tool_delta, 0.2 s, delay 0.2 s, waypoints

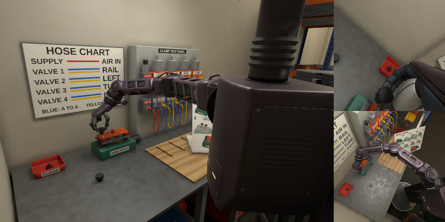R -284 345 787, -1 100 0, -80 -1 -60, 25, tips 12 19 104, 21 56 106, 5 56 105, -8 35 48, -18 34 44. Base. Camera 497, 1 30 95, 100 -4 0

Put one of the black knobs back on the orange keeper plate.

R484488514501500501486t501511498i499493499m500496499r500499500l500500500 B500500500
